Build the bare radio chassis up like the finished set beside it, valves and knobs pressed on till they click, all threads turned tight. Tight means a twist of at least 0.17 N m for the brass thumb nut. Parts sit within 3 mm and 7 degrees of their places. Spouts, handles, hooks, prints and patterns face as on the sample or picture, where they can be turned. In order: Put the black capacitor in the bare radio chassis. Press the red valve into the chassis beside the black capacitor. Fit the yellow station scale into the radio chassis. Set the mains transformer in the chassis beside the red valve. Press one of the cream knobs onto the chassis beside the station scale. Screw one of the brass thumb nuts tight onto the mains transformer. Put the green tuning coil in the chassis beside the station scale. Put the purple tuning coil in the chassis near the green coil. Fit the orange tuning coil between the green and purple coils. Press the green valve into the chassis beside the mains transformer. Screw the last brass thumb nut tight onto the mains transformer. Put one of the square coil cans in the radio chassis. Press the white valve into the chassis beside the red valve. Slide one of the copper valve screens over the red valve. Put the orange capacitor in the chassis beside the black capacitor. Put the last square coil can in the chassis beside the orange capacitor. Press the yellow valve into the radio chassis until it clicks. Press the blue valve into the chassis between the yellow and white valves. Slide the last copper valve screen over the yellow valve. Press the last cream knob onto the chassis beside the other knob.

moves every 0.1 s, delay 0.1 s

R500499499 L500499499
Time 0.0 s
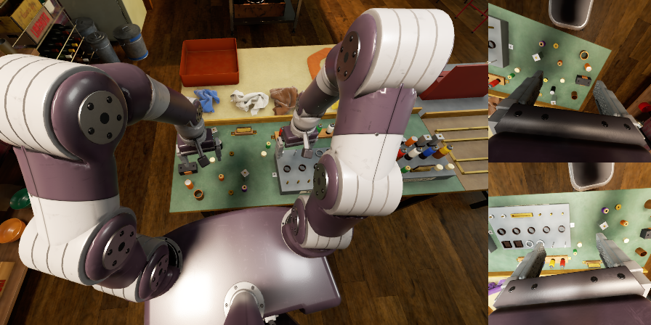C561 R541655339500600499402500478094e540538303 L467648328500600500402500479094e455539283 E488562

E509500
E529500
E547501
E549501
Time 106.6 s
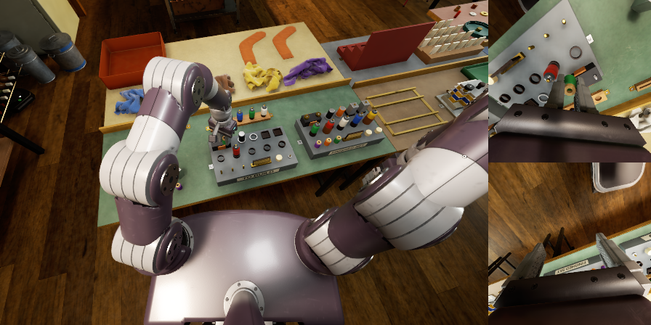C562 R612660313500600500400500500094e580546288 L484675362500600501415499552022e470565320 E500562

L526503474499512499500
Re500501500 L524514476499511500500e519502497
L522522478500510500500
L519526481500509499500
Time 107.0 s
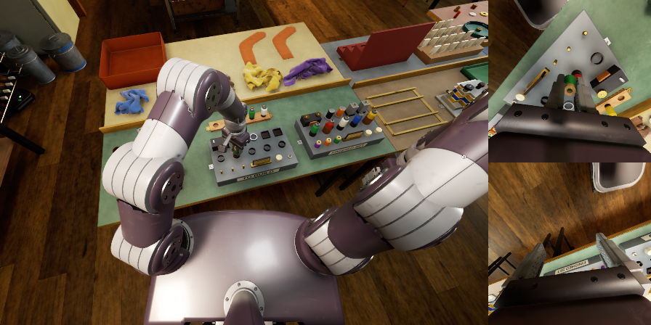C562 R612661313500600500400500500094e580547288 L495680352499600500424499565022e478566318 E500562

L514522485500507499500
L509515490500504499500
L504507495500502499500
hold
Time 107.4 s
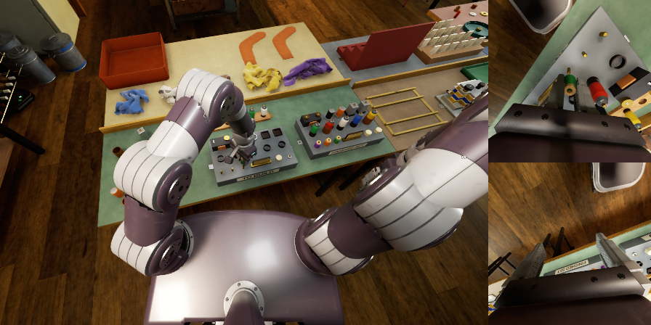C562 R612661313500600500400500500094e580546288 L500688348500600500429500571022e482571318 E500562

hold
L498507497
L497514496501500501500
L498514498
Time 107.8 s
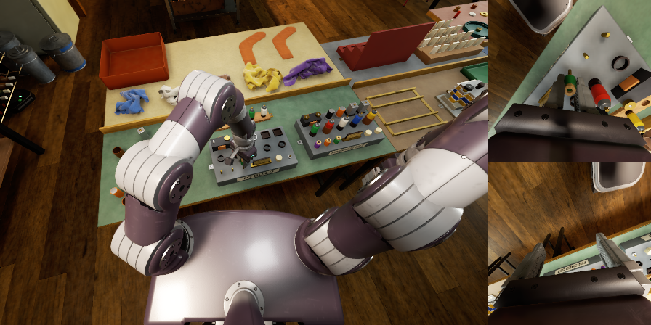C562 R612661313500600500400500500094e580546288 L499691347500600500429500571022e483573319 E500562

L499510499
L499510499
L499512498
L498516498
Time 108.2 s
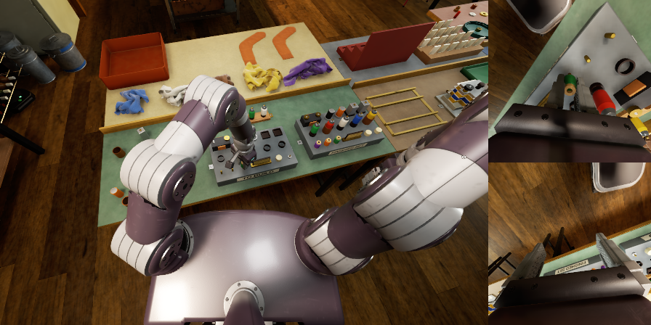C562 R612661313500600500400500500094e580547288 L499695348499600501429499571022e484576321 E500562

L498517498
L499515498
L498513498
L498511498
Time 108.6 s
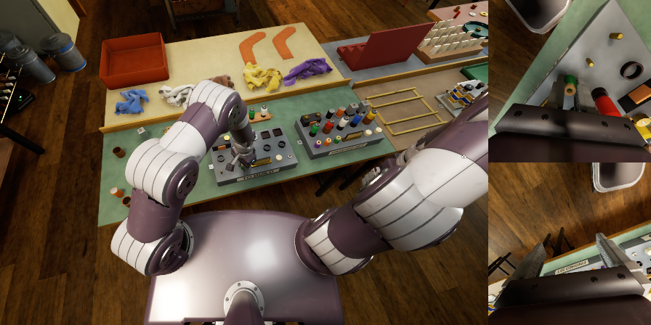C562 R612661313500600500400500500094e580547289 L499699348500600501430499571022e485580322 E500562

hold
hold
hold
L498505498
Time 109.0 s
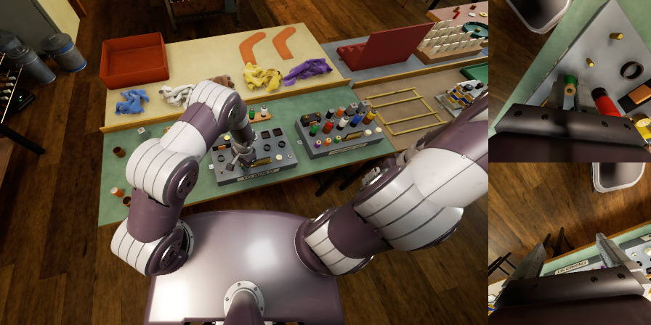C562 R612661313500600500400500500094e580547289 L499699348500600501429499571022e485580323 E500562

L498501498500500500513
L498500498
L499499498
hold
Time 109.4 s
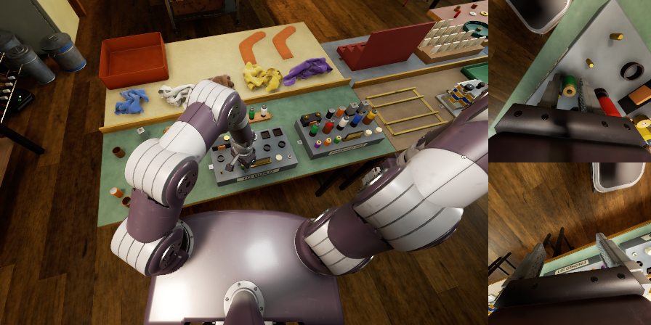C562 R612661313500600500400500500094e580546288 L499699347500600500429499571035e484579321 E500562

hold
hold
hold
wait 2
L499491499
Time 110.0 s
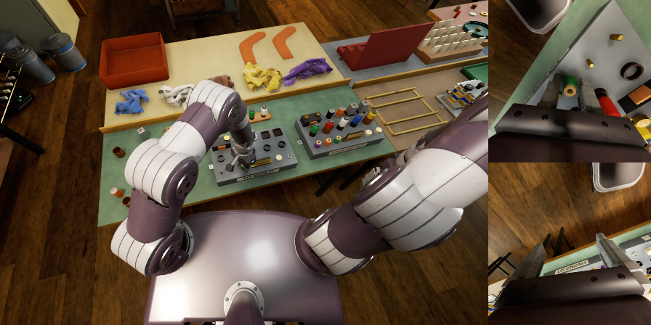C562 R612661313500600500400500500094e580546288 L499699347500600501429499571035e484579321 E500562

L499481500
L499472500
L499467499
L499467499
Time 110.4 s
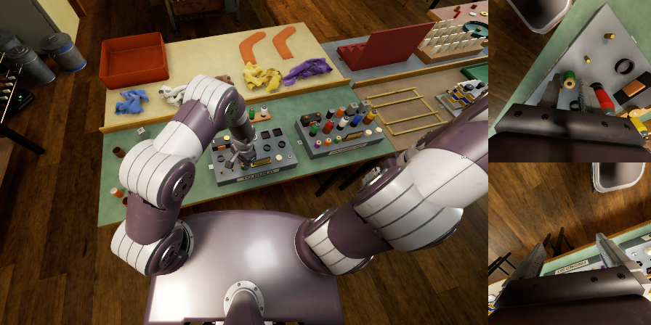C562 R612661313500600500400500500094e580546288 L499690347500600501429499571035e482571317 E500562

L499470500
L499477500
L500484499
L500491499
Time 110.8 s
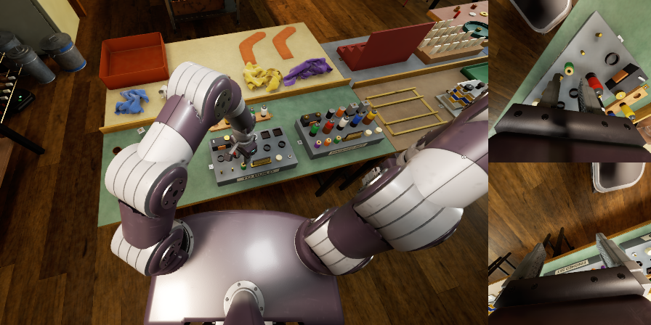C562 R612661313500600500400500500094e580547288 L499679347500600501429499571035e480563314 E500562

hold
hold
hold
B500499503
B500498510
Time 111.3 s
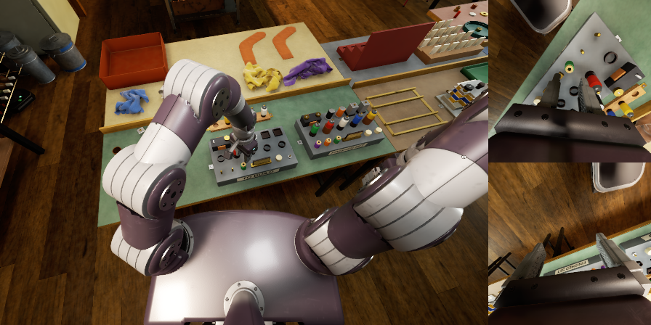C562 R612661313500600500400500500094e580546288 L499677347500600501429499571035e480563313 E500562

B500495521
B500492533
B501490544
B501488553
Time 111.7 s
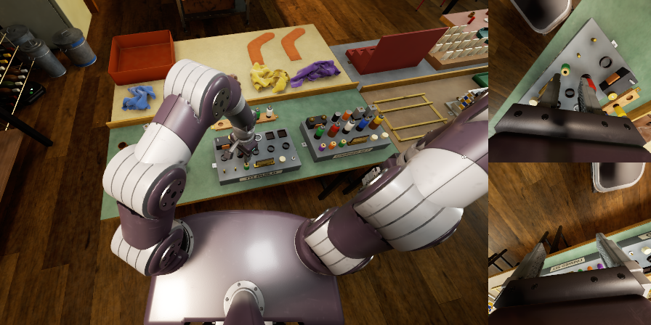C562 R612661313500600500400500500094e580547290 L499677347500600501429499571035e480563313 E500562

B501486561
B501485568
B502483573
B502482576
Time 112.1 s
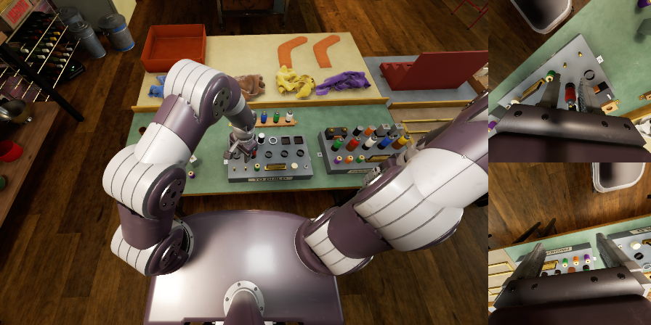C562 R612661313500600500400500500094e580547291 L499677347500600501429499571035e479563313 E500562

B502483577
B502483577
B501483575
B501484571
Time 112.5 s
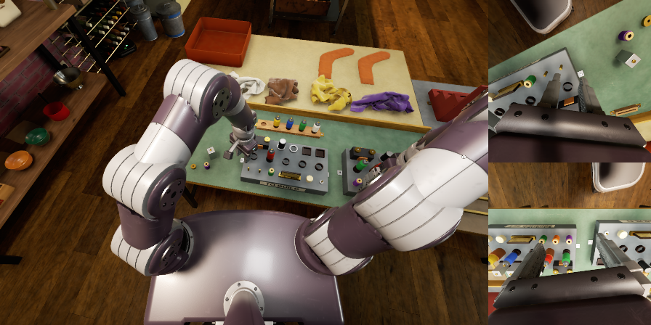C562 R612661313500600500400500500094e579546290 L499677347500600501429499571035e479563313 E500562

B501485565
B501487557
B501489549
B501491540
